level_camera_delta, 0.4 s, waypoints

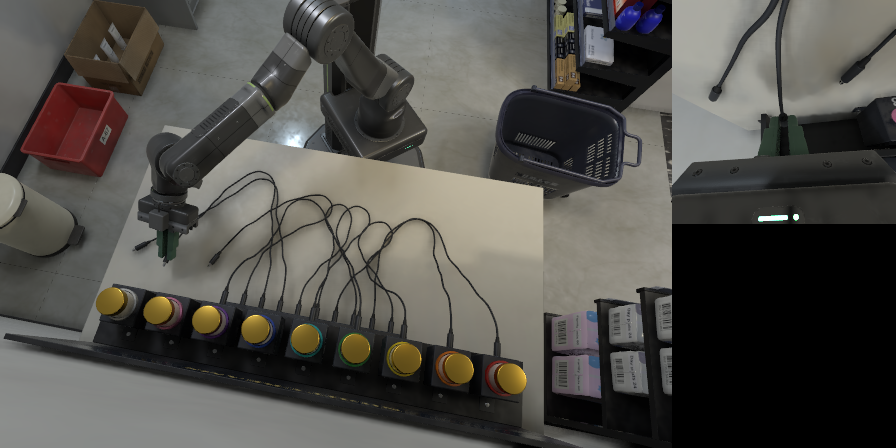R -363 823 237, -21 71 -68, 96 0 -29, 10. Base. Camera 882, 1 94 35, 100 -1 0

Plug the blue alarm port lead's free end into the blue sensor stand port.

R631428534500494500490 B500500500
